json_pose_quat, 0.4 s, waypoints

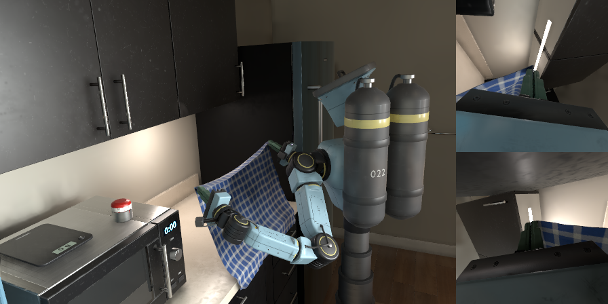R 435 183 1252, 75 50 44, 36 24 -90, 2. L -14 637 1242, 90 28 32, -24 -31 92, 2. Camera -1141 861 1678, 93 -27 -26, -30 -95 -7
{"right": {"position": [0.435, 0.183, 1.252], "rotation": [0.747, -0.469, 0.250, -0.399], "gripper": 0.002}, "left": {"position": [-0.014, 0.637, 1.242], "rotation": [0.406, 0.396, 0.425, 0.705], "gripper": 0.002}}

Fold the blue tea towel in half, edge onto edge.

{"right": {"position": [0.452, 0.200, 1.223], "rotation": [0.721, -0.494, 0.270, -0.403], "gripper": 0.000}, "left": {"position": [0.003, 0.654, 1.214], "rotation": [0.406, 0.392, 0.452, 0.691], "gripper": 0.000}}
